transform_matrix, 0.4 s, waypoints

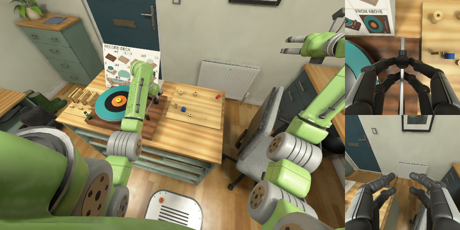R 728 -304 451, 87 20 -45, 22 -98 0, 30, tips 18 -23 147, 18 23 147, -18 23 147, -18 -23 147. L 610 267 131, 33 1 -95, -1 -100 -2, 22, tips 18 18 147, 18 -19 146, -18 -6 145, -18 4 146. Base. Head 15 54. Camera 107 18 708, 57 15 -81, 26 -97 0
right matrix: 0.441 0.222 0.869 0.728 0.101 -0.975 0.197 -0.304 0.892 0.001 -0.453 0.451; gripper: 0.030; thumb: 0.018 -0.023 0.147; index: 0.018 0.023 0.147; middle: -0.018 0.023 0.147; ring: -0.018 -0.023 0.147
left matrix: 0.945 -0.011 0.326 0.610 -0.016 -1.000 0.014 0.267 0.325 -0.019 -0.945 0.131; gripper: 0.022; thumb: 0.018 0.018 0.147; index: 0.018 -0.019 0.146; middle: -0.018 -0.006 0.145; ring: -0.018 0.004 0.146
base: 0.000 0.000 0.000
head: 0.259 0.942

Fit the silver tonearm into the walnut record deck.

right matrix: 0.441 0.222 0.870 0.727 0.101 -0.975 0.197 -0.304 0.892 0.001 -0.452 0.452; index: 0.018 0.023 0.146; middle: -0.018 0.023 0.146
left matrix: 0.945 -0.010 0.328 0.609 -0.016 -1.000 0.014 0.268 0.327 -0.018 -0.945 0.109; gripper: 0.007; thumb: 0.018 0.001 0.140; index: 0.018 0.005 0.136; middle: -0.018 0.016 0.134; ring: -0.018 -0.019 0.133
